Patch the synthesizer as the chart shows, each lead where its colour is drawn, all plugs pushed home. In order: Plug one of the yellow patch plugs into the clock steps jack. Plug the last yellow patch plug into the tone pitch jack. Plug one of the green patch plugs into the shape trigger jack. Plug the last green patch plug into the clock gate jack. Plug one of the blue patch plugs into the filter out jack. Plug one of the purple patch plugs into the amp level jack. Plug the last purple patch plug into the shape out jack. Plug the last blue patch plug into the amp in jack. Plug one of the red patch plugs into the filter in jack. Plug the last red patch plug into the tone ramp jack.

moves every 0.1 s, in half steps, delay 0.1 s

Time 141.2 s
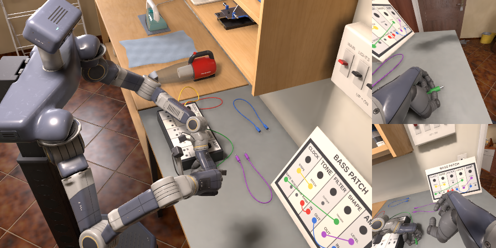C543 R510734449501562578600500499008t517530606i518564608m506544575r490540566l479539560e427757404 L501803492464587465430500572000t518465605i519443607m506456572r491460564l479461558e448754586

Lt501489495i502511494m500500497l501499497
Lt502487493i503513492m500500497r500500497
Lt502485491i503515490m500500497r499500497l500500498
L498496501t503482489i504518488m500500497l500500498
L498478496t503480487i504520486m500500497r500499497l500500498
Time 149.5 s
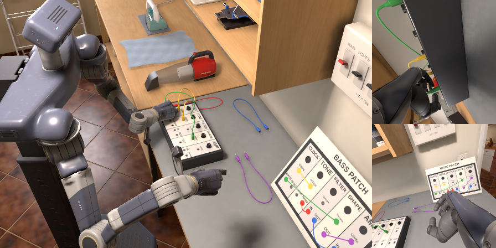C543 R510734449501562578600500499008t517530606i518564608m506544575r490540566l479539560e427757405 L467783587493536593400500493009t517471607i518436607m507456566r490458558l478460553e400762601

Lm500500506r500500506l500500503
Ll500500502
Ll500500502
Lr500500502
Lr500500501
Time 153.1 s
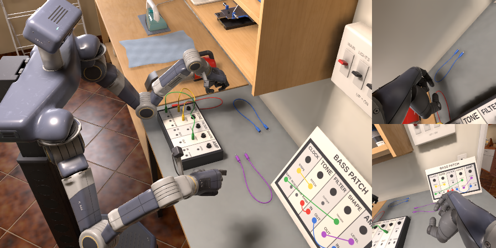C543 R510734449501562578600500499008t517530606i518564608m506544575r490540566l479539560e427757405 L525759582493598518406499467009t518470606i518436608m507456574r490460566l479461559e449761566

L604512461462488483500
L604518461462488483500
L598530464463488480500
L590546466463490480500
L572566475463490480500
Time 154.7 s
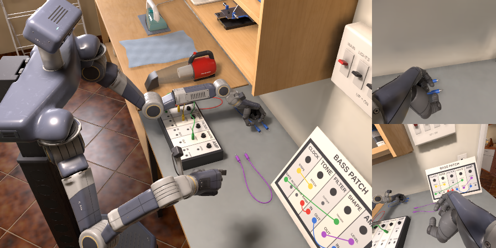C543 R510734449501562578600500499008t517530606i518564608m506544575r490540566l479539560e427757405 L567792565524587456413499450009t518470606i518436608m507456574r490460566l479461559e454757560

L510514506
L513524509502498499500
L511528508
L507528505
L502522504
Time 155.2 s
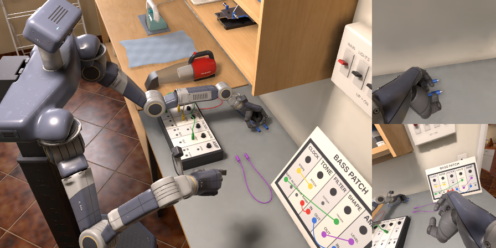C543 R510734449501562578600500499008t517530606i518564608m506544575r490540566l479539560e427757405 L569797567525587457413500450009t518470606i518436608m507456574r490460566l479461559e456755561

L496514502
L490508498
L489504496
L488508495
L491508496
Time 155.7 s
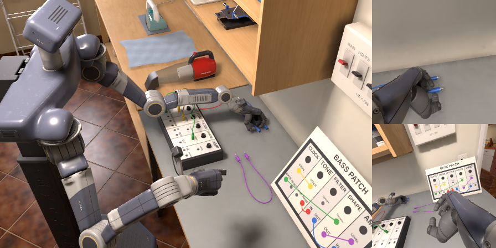C543 R510734449501562578600500499008t517530606i518564608m506544575r490540566l479539560e427757405 L569801567525587457414500450009t518470606i518436608m507456574r490460566l479461559e456756561

L495504498
hold
hold
Lt500495501i500505500
hold
Lt500496500i501505500
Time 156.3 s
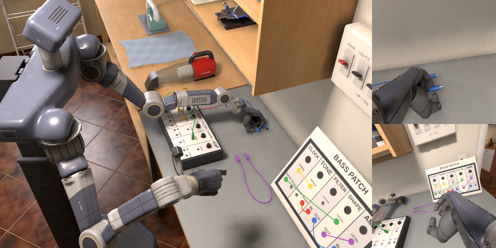C543 R510734449501562578600500499008t517530606i518564608m506544575r490540566l479539560e427757405 L568803566525587457414500450008t518469606i518437608m507456574r490460566l479461559e455756561

Lt500498500i501505500
Lt499500500i500501500
Lt500495497i501508496m500500499r500500499l500500499
Lt502485491i503516490m500500497r500500497l500500497
Lt503478485i505522484
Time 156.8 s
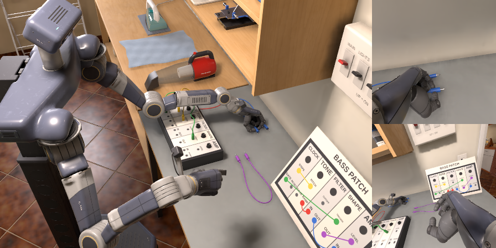C543 R510734449501562578600500499008t517530606i518564608m506544575r490540566l479539560e427757405 L568803566525587457414500450002t517466607i518442608m507456574r490460566l479461559e455756561

Lt502481488i504518488m500500497r500500497
Lt501485492i503514492m500500497r500500497l501499498
Lt500490495i502510495m500500497l501499498
Lm500500497r500500497l501499498
Lm500500497r500500497l500500498
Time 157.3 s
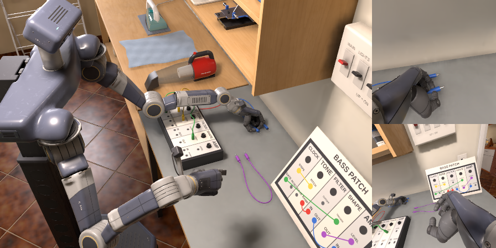C543 R510734449501562578600500499008t517530606i518564608m506544575r490540566l479539560e427757405 L568803566525587457414500450000t518465606i519444607m507456569r490460562l479460555e455756561

hold
L496488502t501490494m500500497r500499497l500500498
L496466502
L496442500505502502500
L491420496515506508500m500499498r500499498l500499499
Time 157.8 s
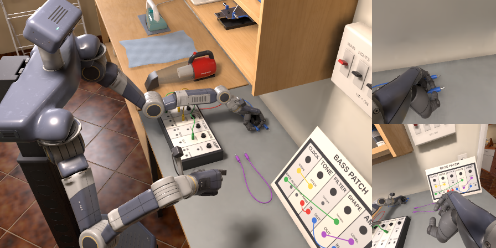C543 R510734449501562578600500499008t517530606i518564608m506544575r490540566l479539560e427757405 L568800566525587457414500450000t518465606i520444607m507456565r490459558l479459552e455757561

L486404494525510514500t502488493i501511494l500499499
L479394490536514518500t502486492i502513492r500499499
L470392488544518521500t502484490i502515491r499498499
L456396488547520521500t502482488i503516489
L440410488548518521500t502480487i504518488
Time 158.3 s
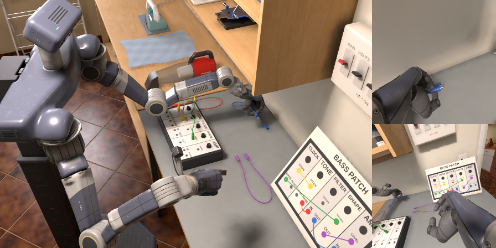C543 R510734449501562578600500499008t517530606i518564608m506544575r490540566l479539560e427757405 L563775565510598480409501459000t518465606i519445607m507455563r490458556l478458551e460752560

L419428487549518518500t503478485i505520485
L402448487549518518500
L394468488549518518500
L389480488550518515500t502479486i505520486
L387490489551518512500
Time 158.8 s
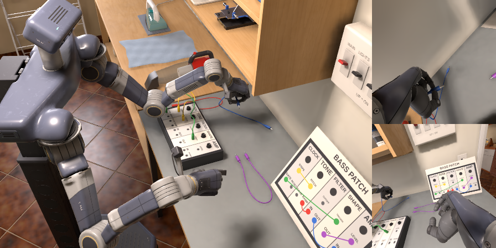C543 R510734449501562578600500499008t517530606i518564608m506544575r490540566l479539560e427757405 L541757563495597525403501475000t519464606i519445607m507455563r490457556l478458551e457754559

L385498488550518511500
L383504489550518511500e437546513
L383508489551518508500
L383510489552518505500
L384516487554516504500
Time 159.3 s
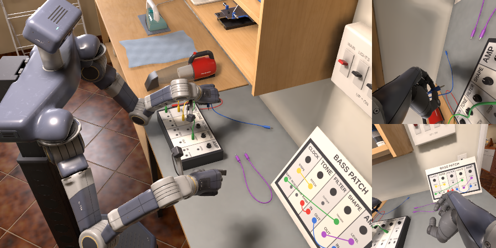C543 R510734449501562578600500499008t517530606i518564608m506544575r490540566l479539560e427757405 L510756561496574567400502493000t519464606i519445607m507455563r490457556l478458551e441767561

L385522481553516503500
L399532472547516501500
L423546462540514500500
L452558457531510500500
L476560461
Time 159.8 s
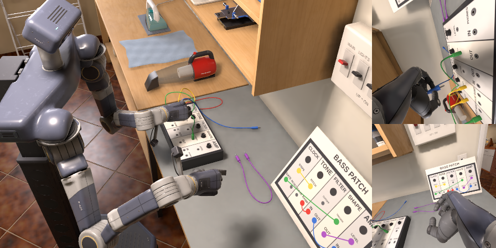C543 R509734449501562578600500499008t517530606i518564608m506544575r490540566l479539560e427757405 L484762555508539592400501508000t519464606i519445607m507455563r490457556l478458551e408777559

L491556473
L498548487
L499534498t501482489i504517488l500500499
L496514502t500486492i503514491m500499498r500499499l500499499
Lt500491495i502510494
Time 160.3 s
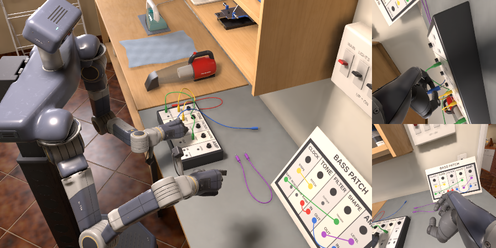C543 R510734449501562578600500499008t517530606i518564608m506544575r490540566l479539560e427757405 L481775548510532594401500510000t519464606i519445607m507455563r490457556l478458551e402777559

Lm500500499
Lm500501501
hold
L498504505501500497500
L497512508501500493500
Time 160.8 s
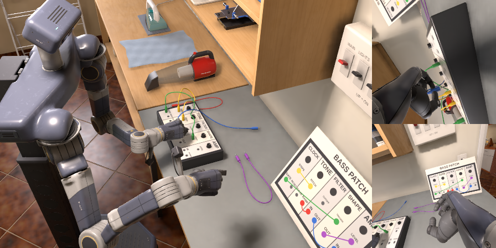C543 R510734449501562578600500499008t517530606i518564608m506544575r490540566l479539560e427757405 L481775548510532594401500510000t519465606i519445607m507455562r490456555l478457550e401777559

L497516508501500493500
L498516505
L499512503
L498512501
L496512502
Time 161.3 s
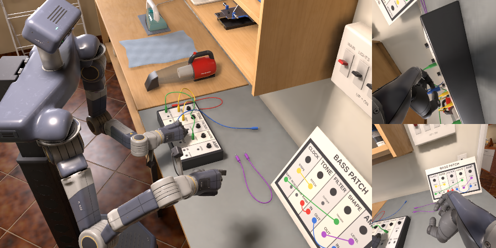C543 R510734449501562578600500499008t517530606i518564608m506544575r490540566l479539560e427757405 L481779549511531594401504510000t519465606i519445607m507455562r490456555l478457550e397777558

L496512502
L496510502
Lt501488494i502512493r500501501l501501501
Lt502485492i503514491
Lt502483490i503516489
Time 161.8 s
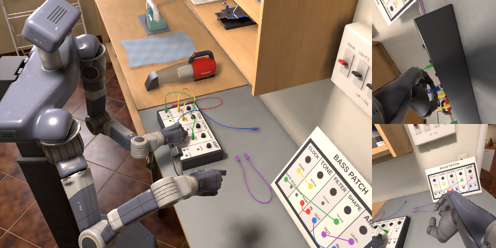C543 R509734449501562578600500499008t517530606i518564608m506544575r490540566l479539560e427757405 L481781549511531594401504510000t518465606i519445607m507455562r490456555l478458550e396777558

Lt502481489i503518487
Lt503479487i504519486
Lt503478486i505520485
Lt502482489i504517488r500499499l500500499
L498504501t502486493i503513492m500499499r500499498l500499498
